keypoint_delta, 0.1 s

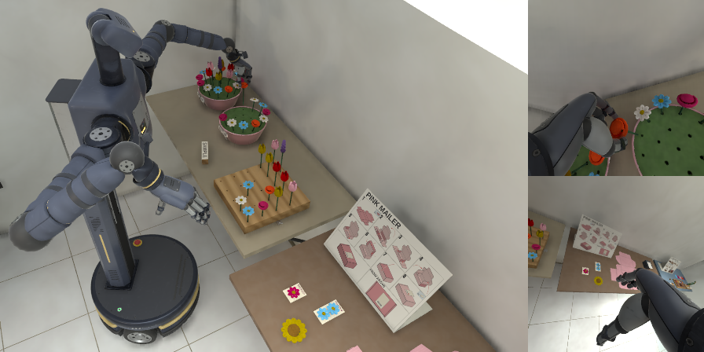R -154 824 687, 0 100 0, 100 0 0, 96, tips 15 -12 123, 21 106 124, 4 106 125, -13 107 122, -28 104 102. L -22 1147 1821, 1 96 -28, -71 -19 -68, 22, tips 14 -20 124, 15 -70 126, 7 -45 63, -10 -43 56, -22 -42 51. Base. Camera 1321, 5 70 71, 100 -7 0

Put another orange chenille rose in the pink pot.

R500500500t500500500 L499504498510502511489496490t501487497i502513497m500500500r500500500l500500500 B500500500
